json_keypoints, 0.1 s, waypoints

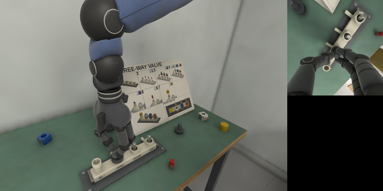R 701 -36 84, 0 0 -100, -95 -31 0, 2, tips 0 -13 175, 15 12 178, -15 10 178. Base. Camera 412 152 439, 60 -66 -45, -73 -68 2
{"arm": {"points": [700.7, -35.3, 203.8, 711.0, -32.3, 83.8, 690.5, -39.0, 83.8], "thumb": [0.0, -13.2, 175.4], "index": [15.2, 11.8, 177.6], "middle": [-15.2, 9.9, 177.7]}, "base": [0.0, 0.0, 0.000]}

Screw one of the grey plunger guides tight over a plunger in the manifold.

{"arm": {"points": [701.4, -38.5, 204.5, 711.1, -39.7, 84.4, 691.3, -37.5, 84.5], "thumb": [0.0, -3.2, 170.6], "index": [15.2, 3.0, 174.1], "middle": [-15.2, 0.8, 174.0]}, "base": [0.3, 0.2, 0.000]}
